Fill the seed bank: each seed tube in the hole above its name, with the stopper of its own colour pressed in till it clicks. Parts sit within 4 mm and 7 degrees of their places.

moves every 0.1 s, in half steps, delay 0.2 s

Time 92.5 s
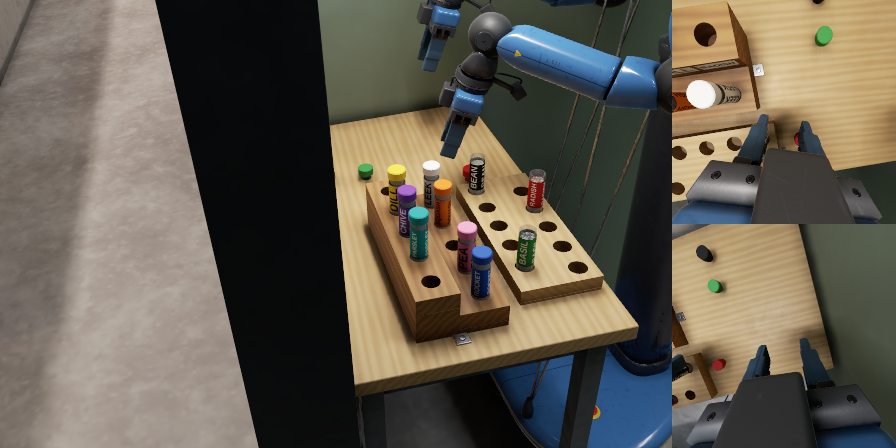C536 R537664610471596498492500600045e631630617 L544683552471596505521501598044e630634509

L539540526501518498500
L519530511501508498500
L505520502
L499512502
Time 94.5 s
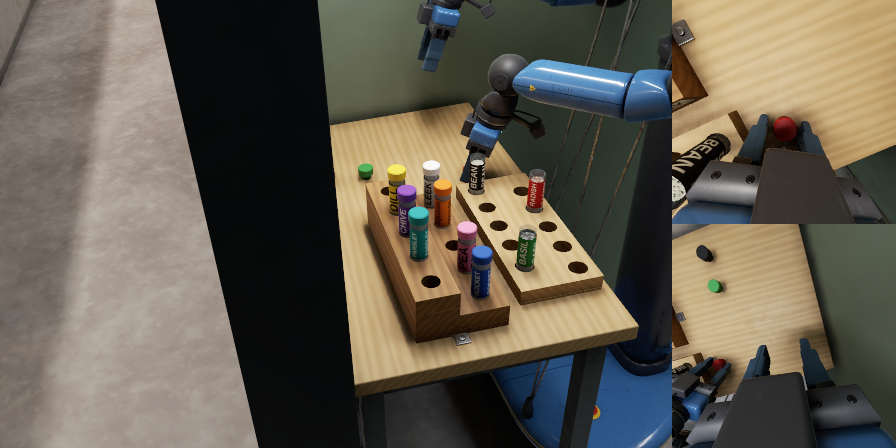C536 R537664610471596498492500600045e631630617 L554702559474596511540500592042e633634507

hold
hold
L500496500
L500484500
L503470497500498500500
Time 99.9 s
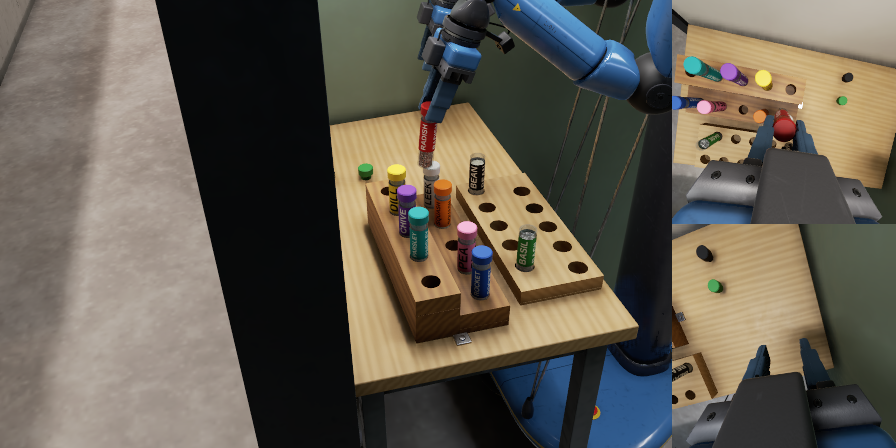C536 R537664610471596498492500600045e631630617 L527646521464593493481500598029e617634512

L443534501501500492500
L461534500502500495500
L480530500
L494522499
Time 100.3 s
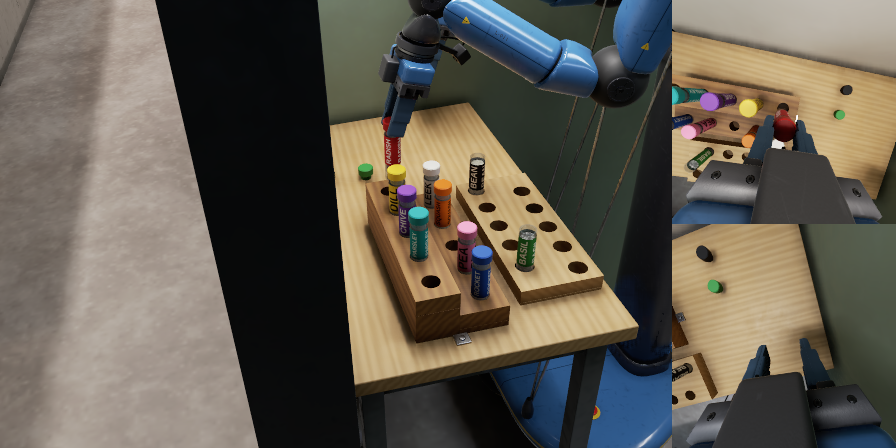C536 R537664610471596498492500600045e631630617 L513653521471595495481499598029e602631514

L500514500
L502508501
hold
hold
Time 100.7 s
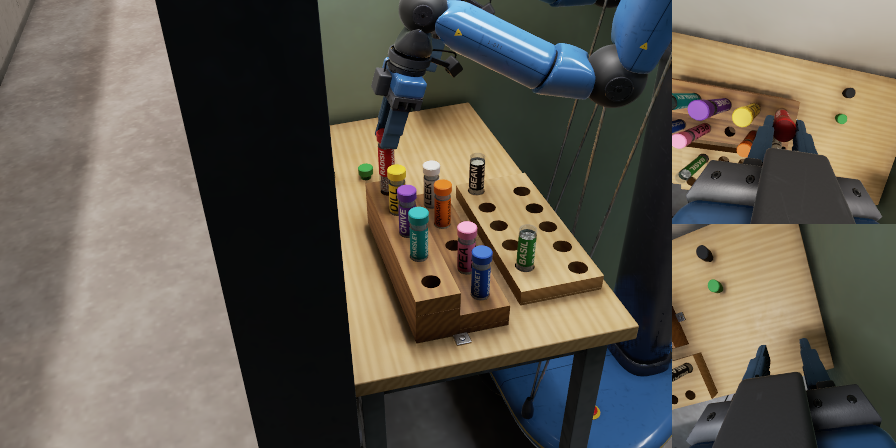C536 R537664610471596498492500600045e631630617 L511658521471596495481499598029e602630514

hold
L501498503498500499500
L503500503
L502504501
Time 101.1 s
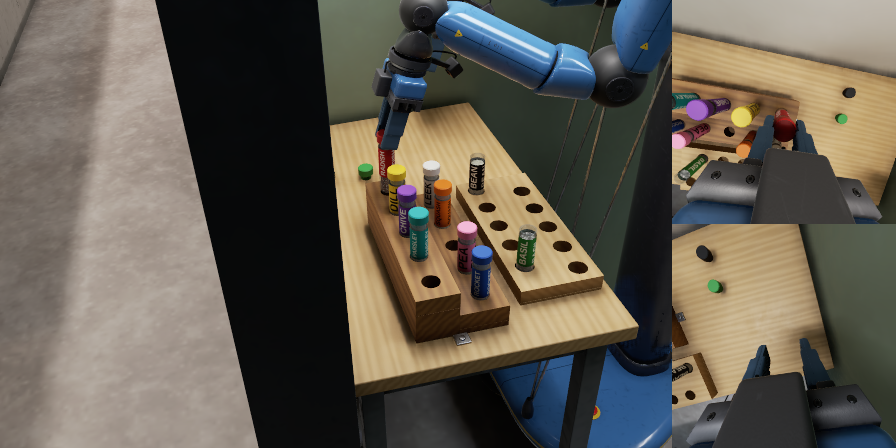C536 R537664610471596498492500600045e631630617 L511658522471596495481499598029e602630514

L500508500
L500512500501500498500
L500516500
L500524500
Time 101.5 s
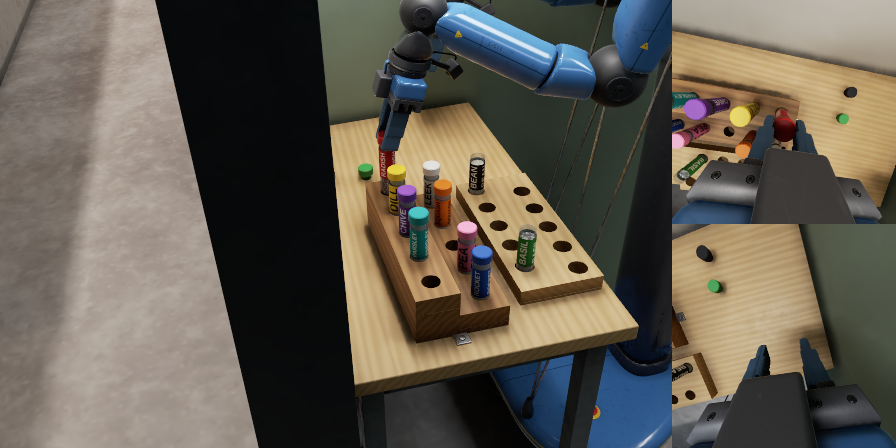C536 R537664610471596498492500600045e631630617 L511659522472596495481500598029e602631514

L500530500
L502528501
L502520501
hold
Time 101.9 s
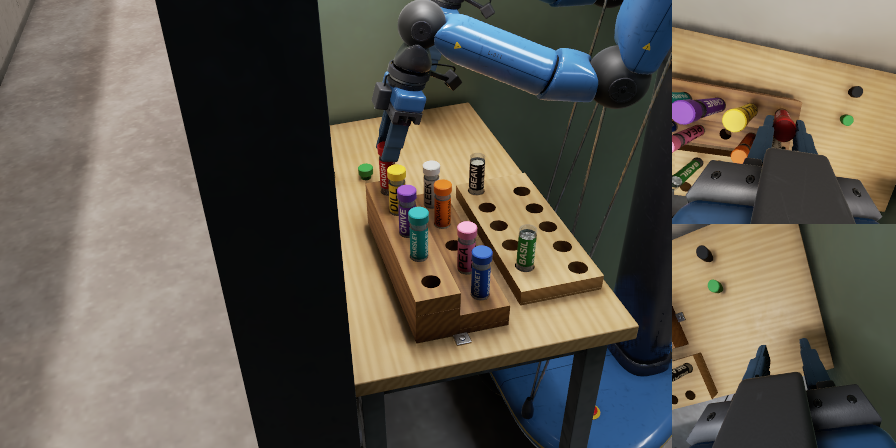C536 R537664610471596498492500600045e631630617 L511665522472596495481500598029e603631514

L500502500
hold
hold
L500502500500500500515
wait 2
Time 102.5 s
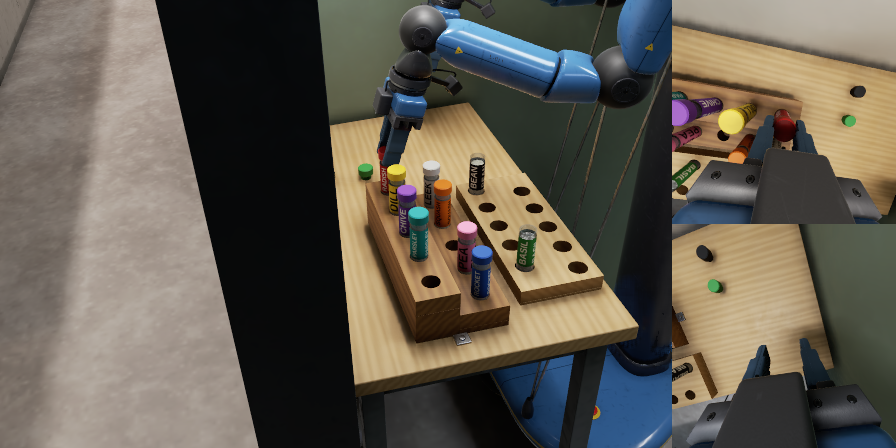C536 R537664610471596498492500600045e631630617 L511666522472596495481500598029e604631514

hold
L500492500
L500478500
L499462502
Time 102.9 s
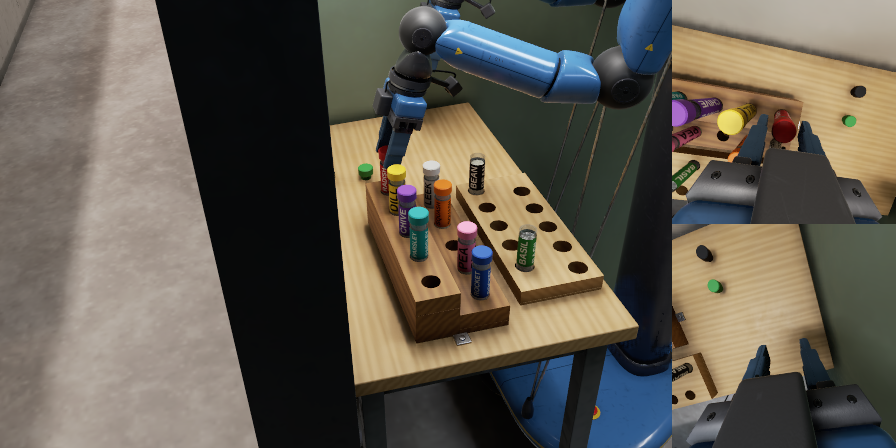C536 R537664610471596498492500600045e631630617 L511667522472596495481500598044e604631514

L498446504
L497448516
L494464534499500502500
L488488547
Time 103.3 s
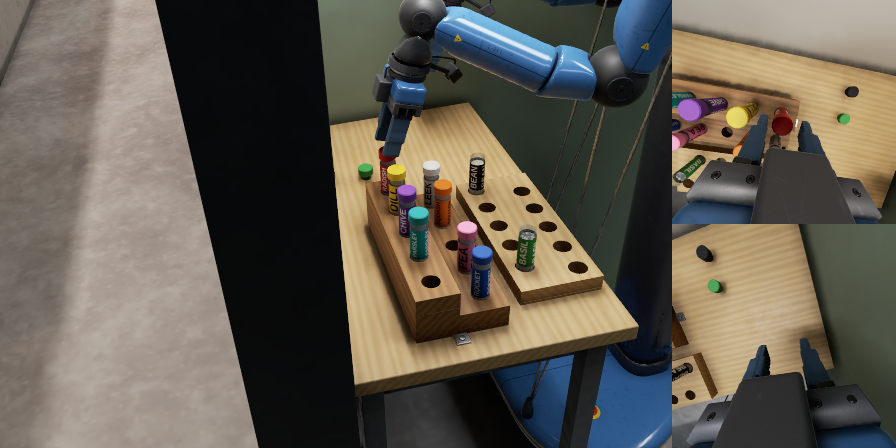C536 R537664610471596498492500600045e631630617 L511659522472596495481500598044e602630514

L487514555499500502500
L487534560499500502500
L488546558498500504500
L488556558
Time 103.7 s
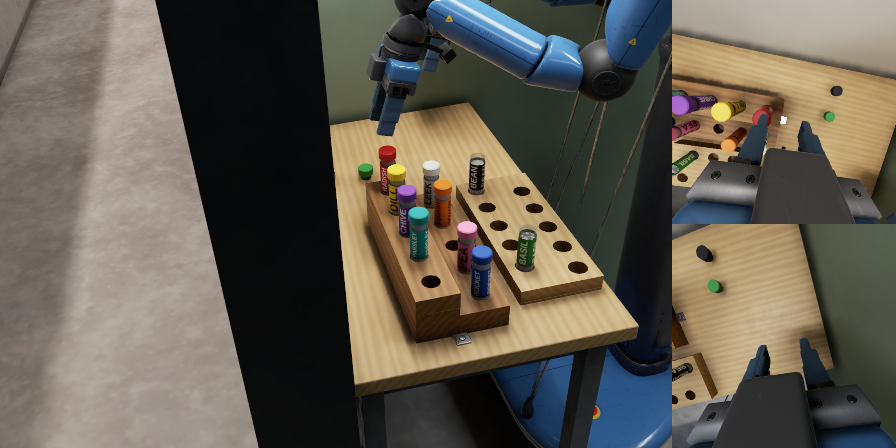C536 R537664610471596498492500600045e631630617 L508657534471595494481500598044e598629518

L488566562501500503500
L486570566500500504500
L486570566
L486570566500500504500
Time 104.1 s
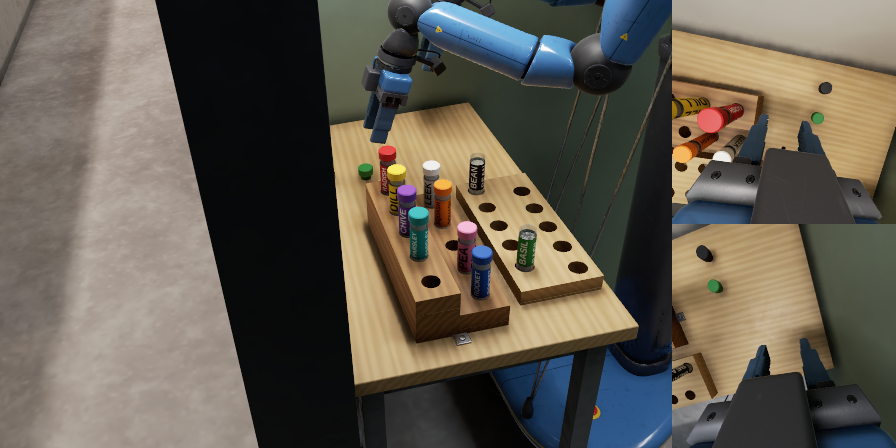C536 R537664610471596498492500600045e631630617 L506670547469595493480500598044e597628523

L485570565
L488564558501500503500
L491554546501500503500
L494542528
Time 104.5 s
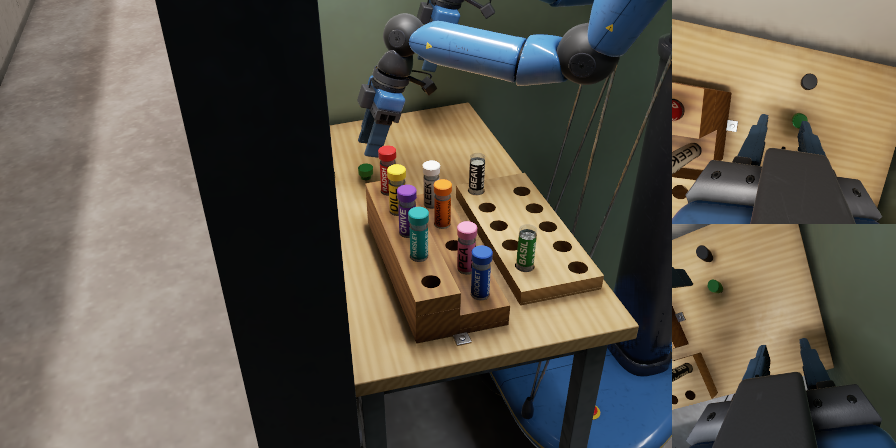C536 R537664610471596498492500600045e631630617 L502686562467594493480501598044e592625530

L497528512
L499516502
L500508500
L500504500
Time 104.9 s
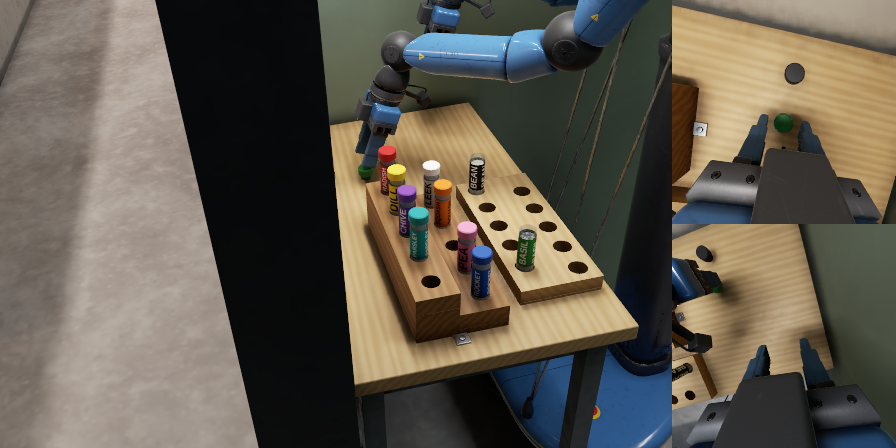C536 R537664610471596498492500600045e631630617 L501694567466594493480500598044e589623532

hold
hold
hold
L502510501
L503522499
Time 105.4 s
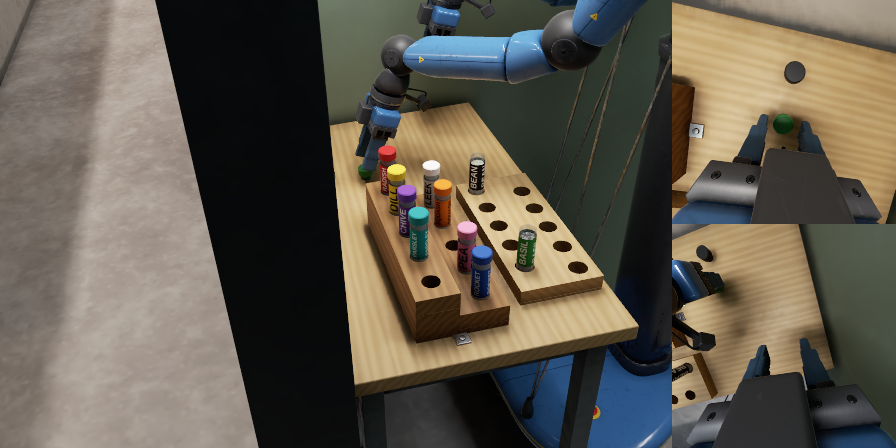C536 R537664610471596498492500600045e631630617 L501696567466594493480500598044e589622533

L501526498
L500524500
L500518500
L500510500
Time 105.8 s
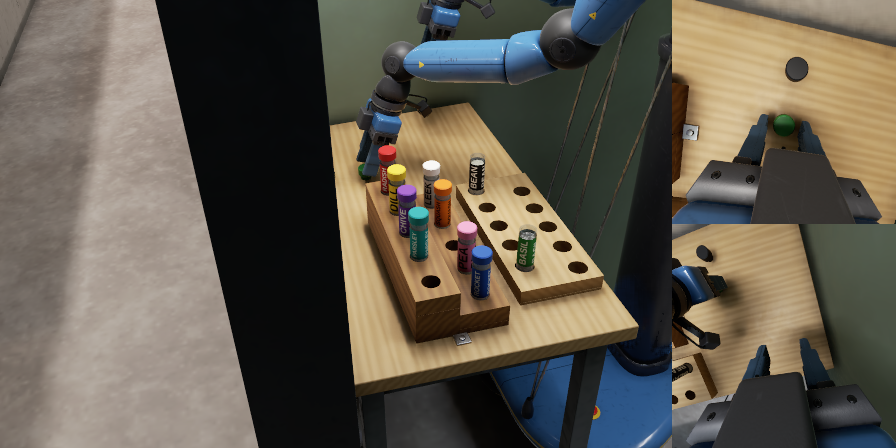C536 R537664610471596498492500600045e631630617 L501700567466594493480500598044e588622533

hold
L500500500
L500500500500500500476
hold
hold
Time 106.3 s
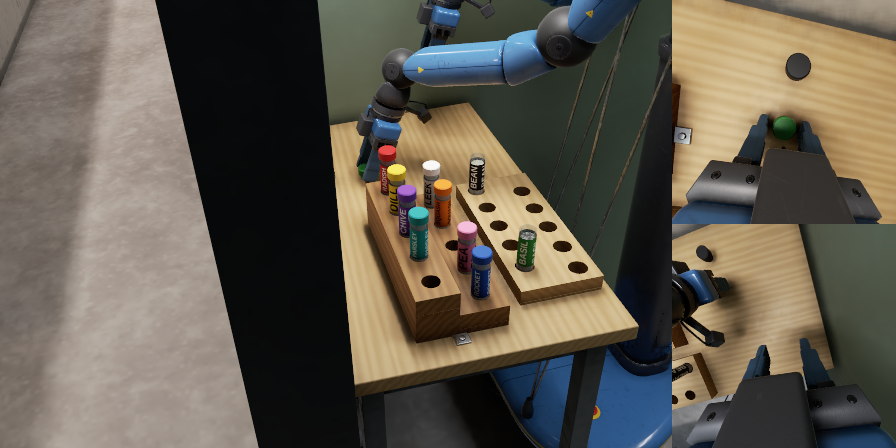C536 R537664610471596498492500600045e631630617 L501702567466594493480500598044e587621534

hold
hold
hold
L500496500
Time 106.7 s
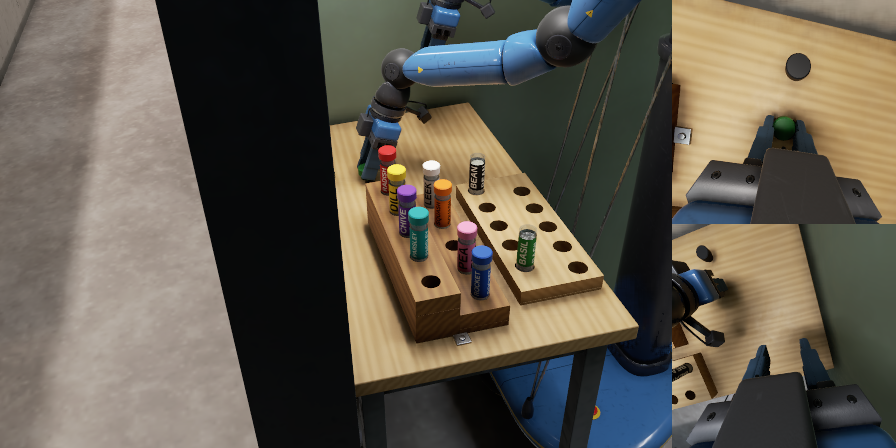C536 R537664610471596498492500600045e631630617 L501702567466594493480500598029e587621534

L500484500
L503472497
L513462486
L521454472
L533448453
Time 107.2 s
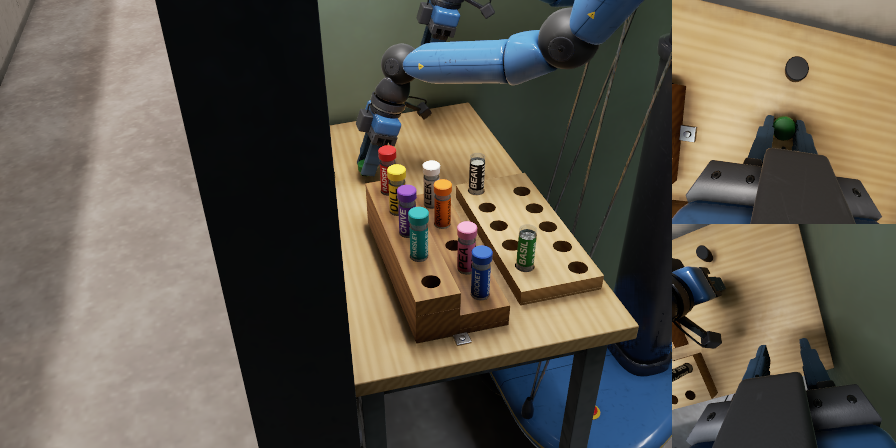C536 R537664610471596498492500600045e631630617 L501699567466594493480500598029e589622533

L543444440
L548442434
L549440432
L549440432
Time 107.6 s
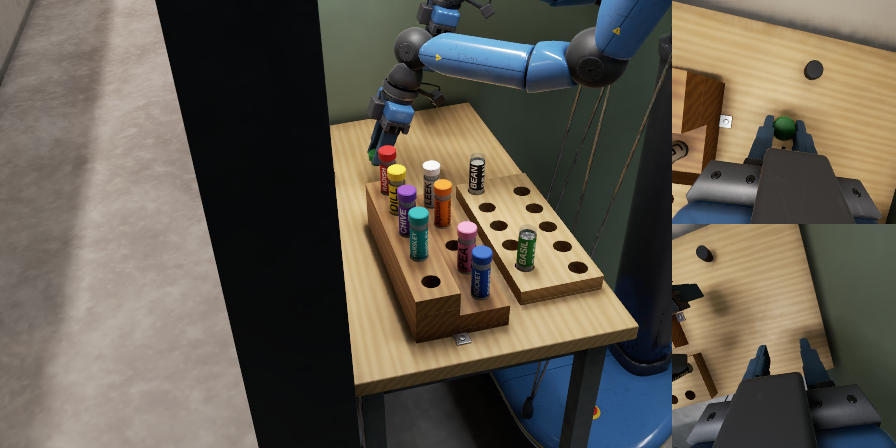C536 R537664610471596498492500600045e631630617 L510686556465594494480500598029e603630522

L548442434
L544450439
L542460444
L543472442
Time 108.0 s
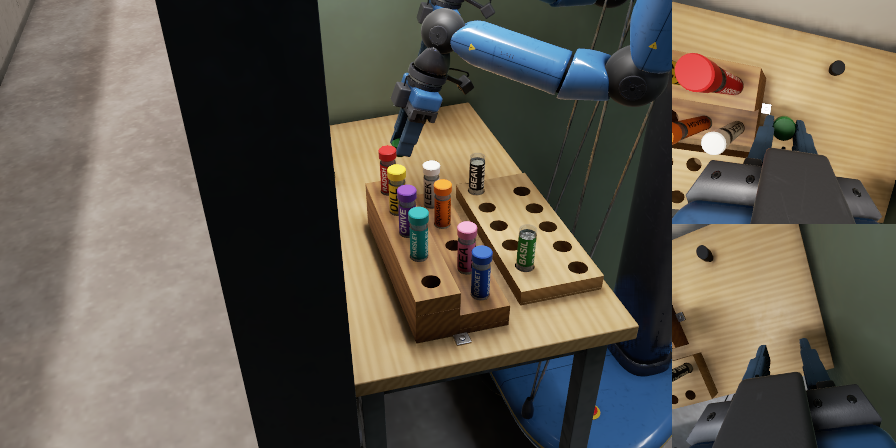C536 R537664610471596498492500600045e631630617 L521673541465594494480500598029e615633515

L544484439
L551494428
L559498421
L562500418
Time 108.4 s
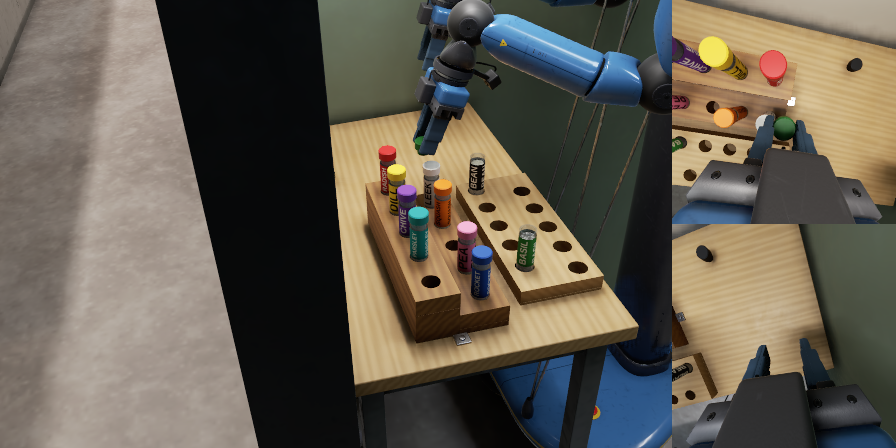C536 R537664610471596498492500600045e631630617 L529668530466594493480500598029e623634512

L562500418
L560500417
L559500419
L559500419
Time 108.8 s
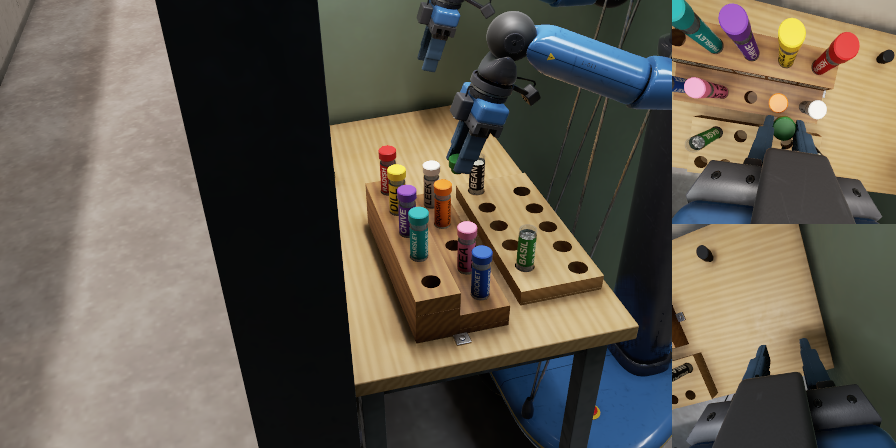C536 R537664610471596498492500600045e631630617 L544667509466594494480500598029e643633510

L559500419
L554500426
L548504434
L537516451
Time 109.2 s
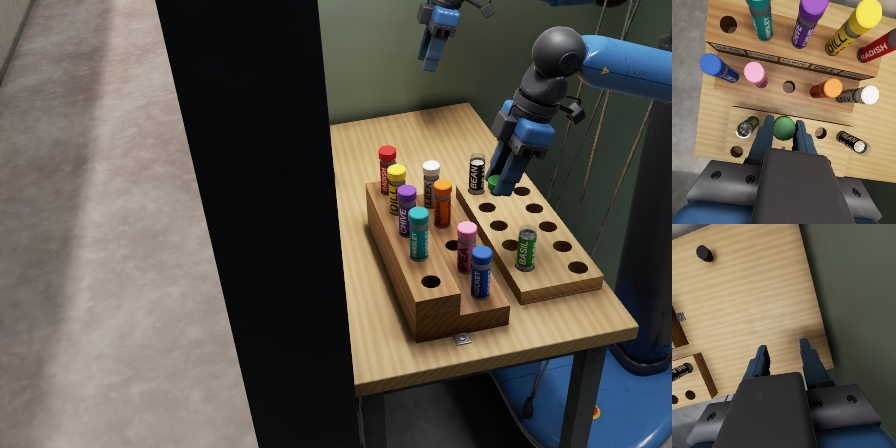C536 R537664610471596498492500600045e631630617 L556667494466594494480499598029e652631516

L523530467
L511530481
L503522493
L501514498
